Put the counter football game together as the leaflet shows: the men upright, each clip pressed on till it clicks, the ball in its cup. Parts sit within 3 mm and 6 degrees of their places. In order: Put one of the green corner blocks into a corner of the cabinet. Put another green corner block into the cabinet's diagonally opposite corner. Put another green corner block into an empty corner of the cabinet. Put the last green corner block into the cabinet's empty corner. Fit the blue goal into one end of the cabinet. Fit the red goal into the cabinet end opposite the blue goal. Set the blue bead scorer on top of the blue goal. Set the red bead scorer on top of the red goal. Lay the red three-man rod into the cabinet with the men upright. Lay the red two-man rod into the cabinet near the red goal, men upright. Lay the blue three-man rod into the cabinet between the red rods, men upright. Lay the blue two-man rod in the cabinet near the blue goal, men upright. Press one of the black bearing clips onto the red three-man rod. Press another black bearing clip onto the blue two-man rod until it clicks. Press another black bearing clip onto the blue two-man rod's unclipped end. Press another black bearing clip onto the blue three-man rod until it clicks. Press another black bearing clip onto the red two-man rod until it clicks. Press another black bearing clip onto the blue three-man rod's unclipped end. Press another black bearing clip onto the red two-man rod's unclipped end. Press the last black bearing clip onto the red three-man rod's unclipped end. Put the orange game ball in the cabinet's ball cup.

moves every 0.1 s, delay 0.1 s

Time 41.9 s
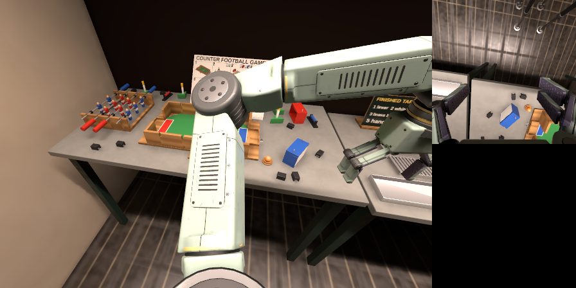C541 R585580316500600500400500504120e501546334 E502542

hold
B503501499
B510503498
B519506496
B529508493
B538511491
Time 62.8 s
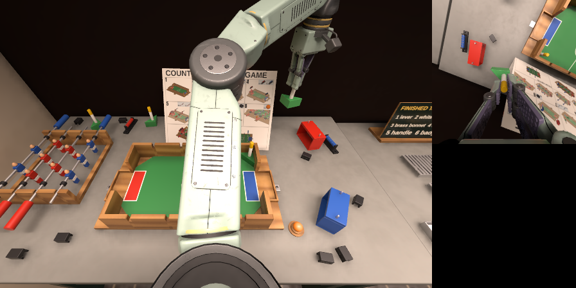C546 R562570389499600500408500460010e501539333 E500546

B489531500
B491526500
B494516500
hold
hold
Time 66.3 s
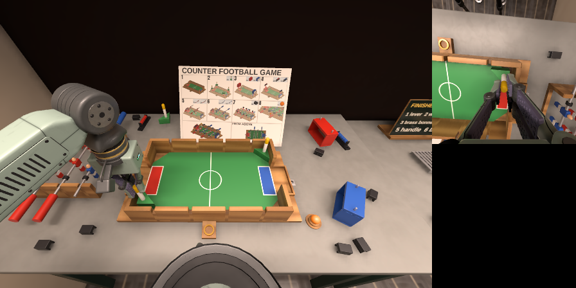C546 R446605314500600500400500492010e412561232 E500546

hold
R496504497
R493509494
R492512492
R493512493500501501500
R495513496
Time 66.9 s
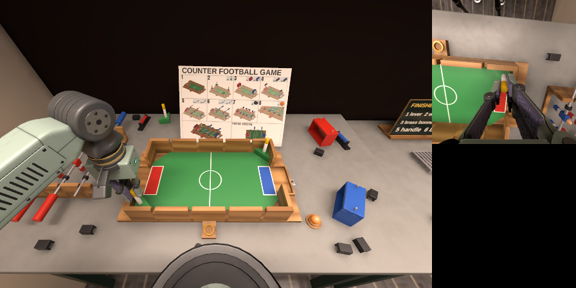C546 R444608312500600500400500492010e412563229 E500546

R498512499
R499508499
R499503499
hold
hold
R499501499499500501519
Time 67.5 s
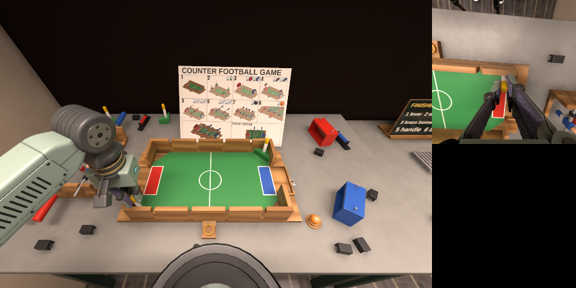C546 R443613312500600501400500492010e412567227 E500546

hold
hold
R499500500
hold
hold
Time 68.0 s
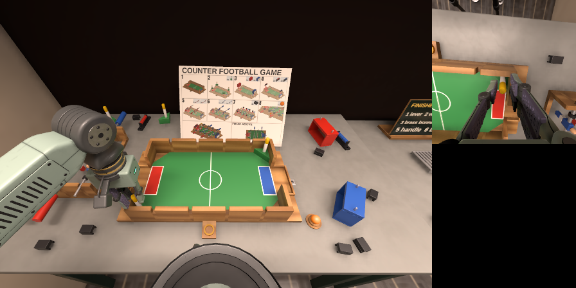C546 R443613311499600501400499492025e412566227 E500546

hold
hold
R500487500
R500475500
R500472500
R500476500
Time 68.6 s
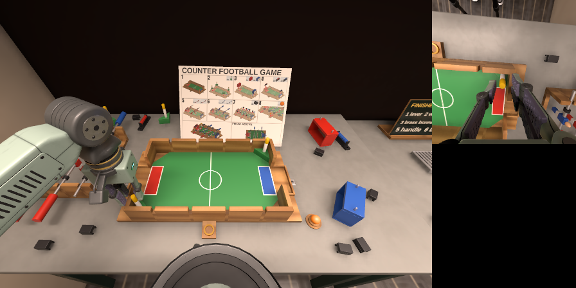C546 R443608311499600501400499492030e413564228 E500546

R500485500
R501495500
hold
hold
hold
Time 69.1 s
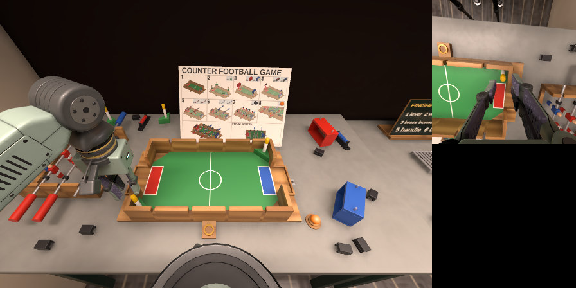C546 R443601311499600500400499492030e413561229 E500546

B502504500
B506511500
B510519500
B514525500
B517531500
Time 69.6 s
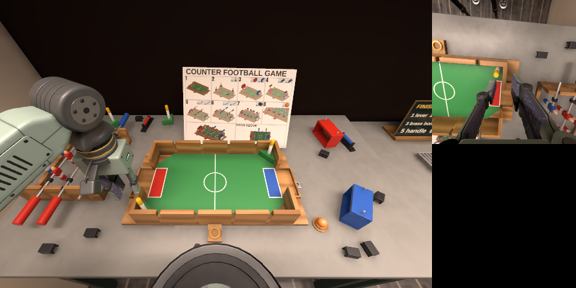C546 R443601311499600500400499492030e414561228 E500546

B519536500
B520538500
B521539500
R500500500 B520538500
B519535500
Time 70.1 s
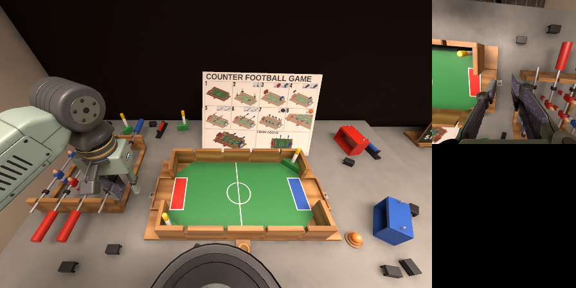C546 R443601311499600500400499492030e415561227 E500546

B516531500
B514526500
B510519500
B506511500
hold
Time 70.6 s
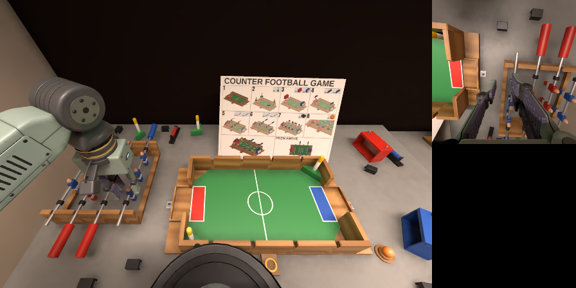C546 R443601311499600500400499492030e414561228 E500546

hold
R500500502 B500500500
R496500512500498500500
R492500524500495500503
R489499539500492500500
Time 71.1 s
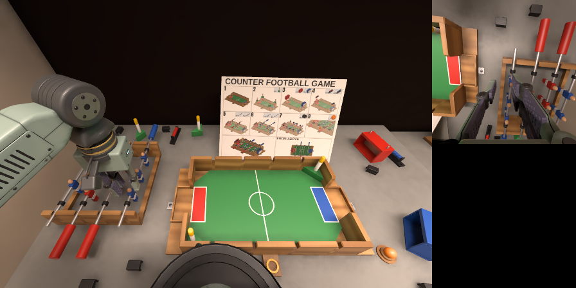C546 R442601315499600500400499490030e413560231 E500546

R485498551500490500504
R482498557500488500500
R481498560501487500500
R481498561501488500500
R482498560501488501503
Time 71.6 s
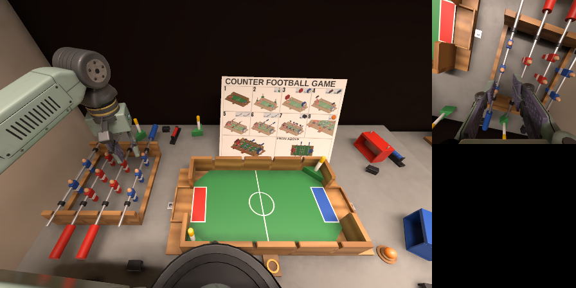C546 R433600343500600499405500470034e411556255 E500546

R481498562501488501500
R481498562501488501500
R481499561501488501500
R482499560501487501503
R482502558501488501500
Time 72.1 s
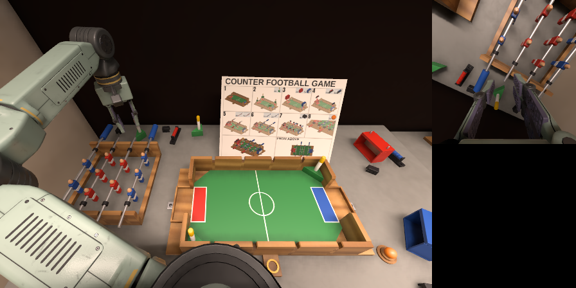C546 R423599376500600499414499450038e418555285 E500546

R483505553502489501500
R488510538502492501500
R492512524501495501500
R496509511
hold
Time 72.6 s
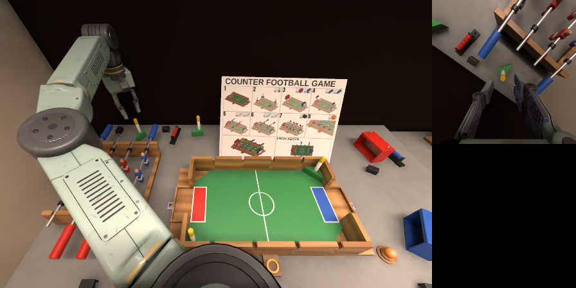C546 R416603397500600499422500437040e432558309 E500546

R499500500
hold
R500502500501500500497
R501513500
R502524500500500500488
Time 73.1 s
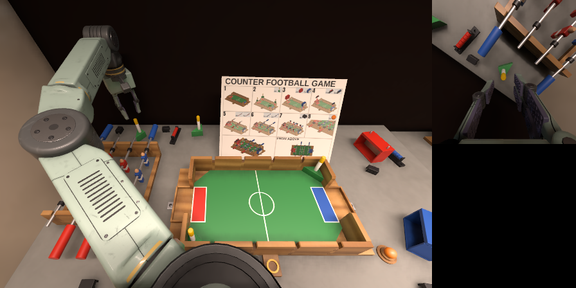C546 R416604397499600500422500437037e432559309 E500546

R502529500
R501526500
R500515499
hold
hold
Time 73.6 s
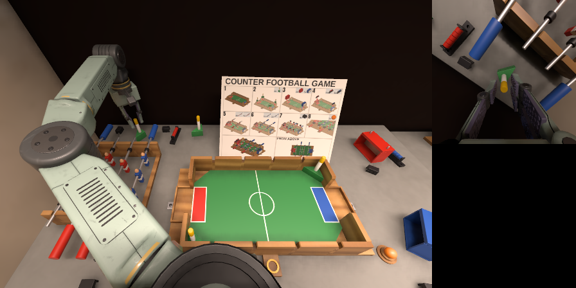C546 R417616397499600500422500437027e430565308 E500546

R500500500500500500473
hold
hold
hold
hold
hold
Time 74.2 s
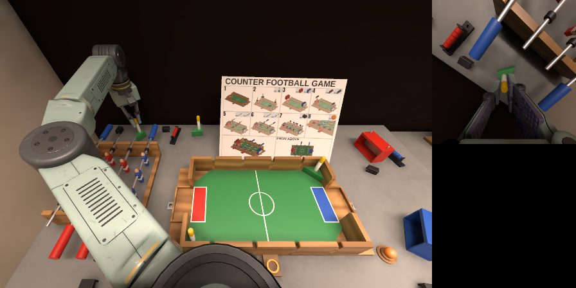C546 R417616397499600500422500437012e430565308 E500546

hold
hold
hold
hold
R500487500
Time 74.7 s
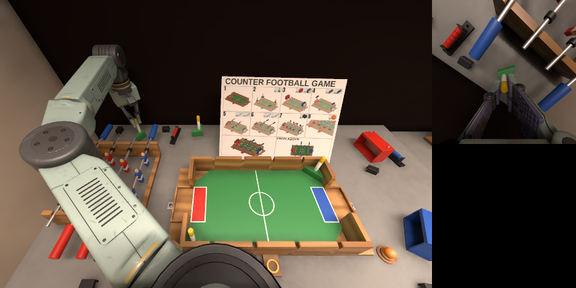C546 R417616397499600500422500437011e430565308 E500546

R501472500500499500500
R503455499500497500500
R506445497500495500500
R513441493500490500500
R521445489500484500500
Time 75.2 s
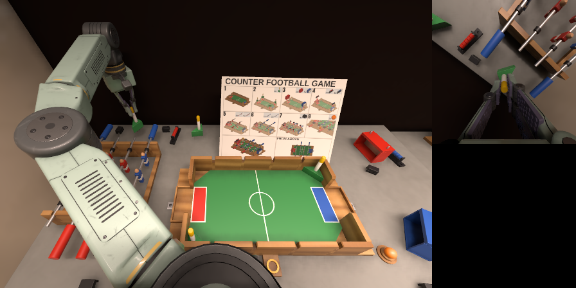C546 R418598396499600500425500434010e433556309 E500546

R528461484499478500500
R534478481499474499500
R536492480500471499500
R537498478500469499500e489488476
R537501477499469499500
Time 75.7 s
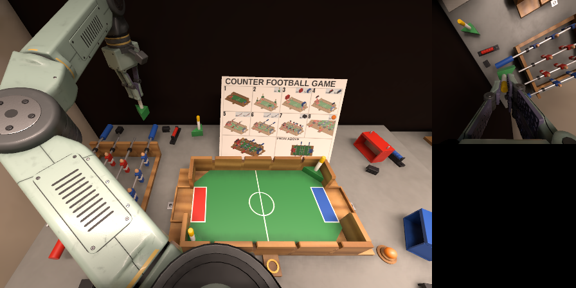C546 R434580388499600500459500409010e432545301 E500546

R536501477499470499500
R536501476500469499500
R534501475500470499500e494493483
R535501473500469499500e493498486
R533501473499469499500e493503489
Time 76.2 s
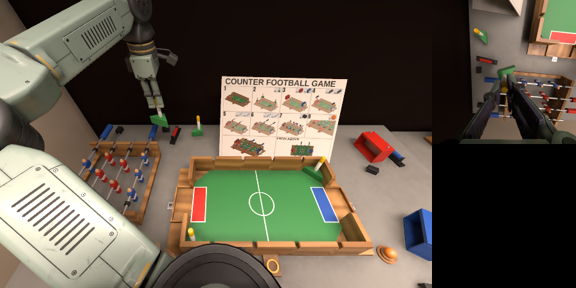C546 R453580375499600500514501401010e428539290 E500546

R533501472499469499500e494503490
R532500472500470499500e496497489
R532500470500469500500e495500490
R531501469499469499500e496500491
R530505468499469499500e495504493
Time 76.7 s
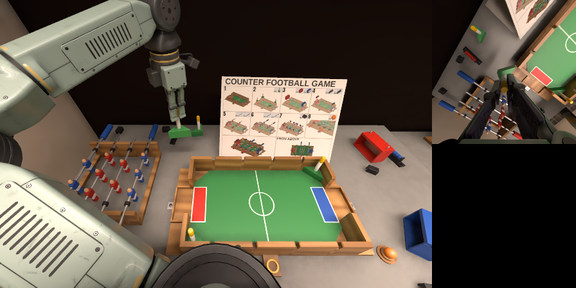C546 R471580360499600501565501424010e425538284 E500546

R529509469500471499500e496503494
R525521474500475499500e493513499
R519533479499479499500e492516501
R513540486499486499500e493515501
R508540492500492500500
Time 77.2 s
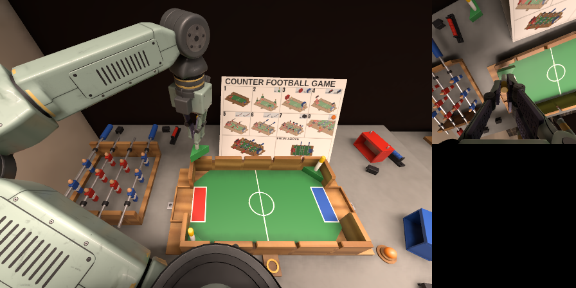C546 R485589345499600500594501465010e422542282 E500546

R504535496500496500500
R501527498
R500515499
R500504500
hold
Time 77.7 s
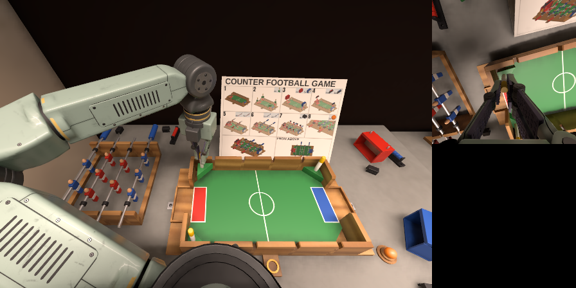C546 R487605342499600499596500473010e420548282 E500546

hold
R496505503
R493509506500501500500
R491512507500502499500
R492512506501502500500
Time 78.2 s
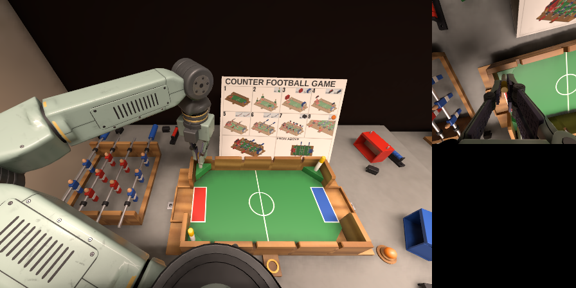C546 R485608344500600499596500472010e419549282 E500546

R496512503501501500500
R499512502
hold
R500502501
R500501501
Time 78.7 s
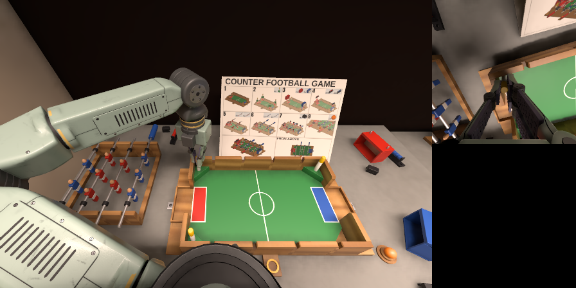C546 R483613345500600499595500470010e418552283 E500546

hold
R500501501500500500519
hold
hold
hold
hold
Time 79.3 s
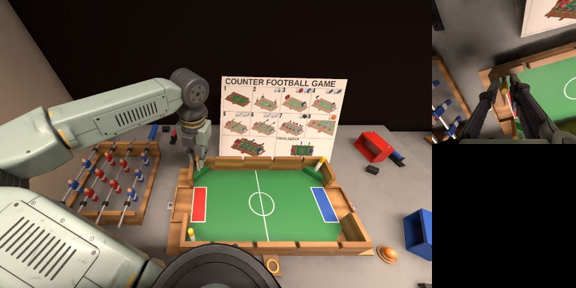C546 R483613345500600499595500470027e418552283 E500546

hold
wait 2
R500489500
R500478502500502500500
R499475509500510500500
R499480518500520500503
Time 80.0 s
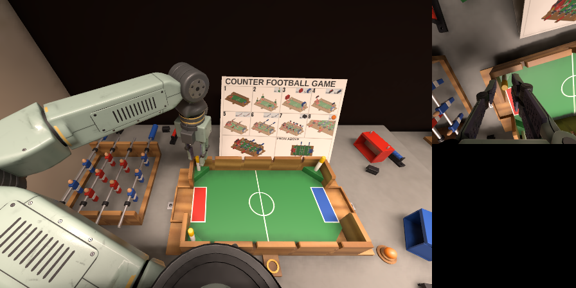C546 R483609345500600500595500469030e419550282 E500546

R499486524500526500500
R498491527500529500500
R498494528500531500500
R498496528501531500500
R498498528501530500500
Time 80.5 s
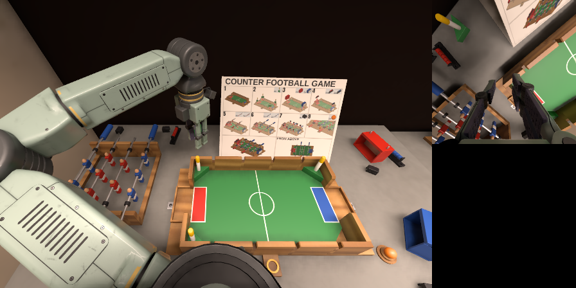C546 R482601358500600499570499429033e422553292 E500546

R498498528501531501503
R499499527500531501500
R499499528500532500503
R498500528501531500500e512500516
R498499528501531500500e513492513
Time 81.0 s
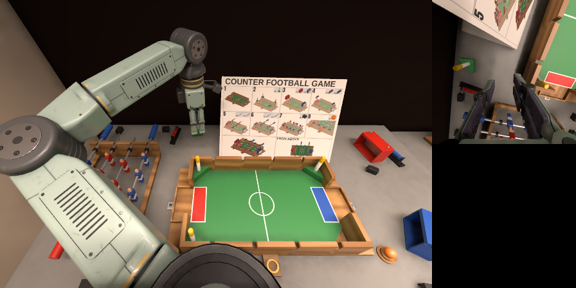C546 R482600373500600499520499402036e428558303 E500546

R498498528501531500500
R499499528501530500500
R498501528500531500503
R498502528500532500500
R498503528501531500500
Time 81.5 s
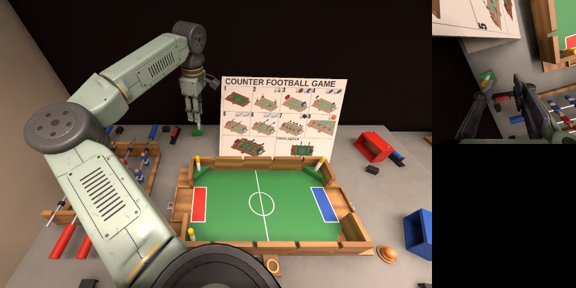C546 R481600388500600499463499407040e436557312 E500546

R498505527501530500500
R499508522501525500500
R499511516501518501500
R499508508501509501500
R500503503501503500500
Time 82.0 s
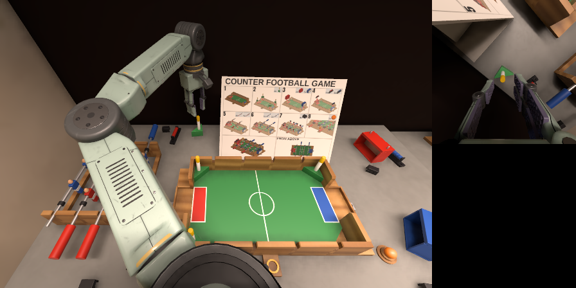C546 R480603400500600499426500433039e444561320 E500546

hold
hold
R501512500500500500497
R501523501
R501528501500500500488
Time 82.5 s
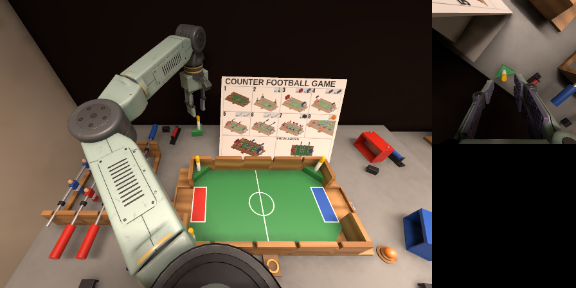C546 R480606402500600500422500437039e443562321 E500546

R500524500
R500515499
R500505500
hold
R500500500500500500473
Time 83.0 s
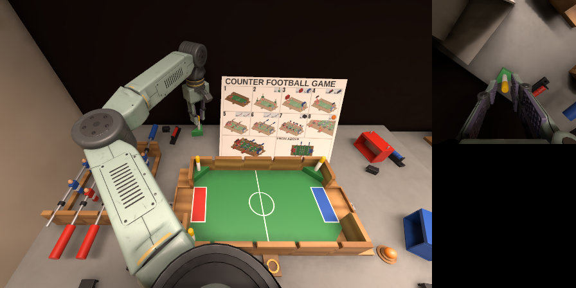C546 R480616402500600500422500437027e442567321 E500546

hold
hold
hold
hold
hold
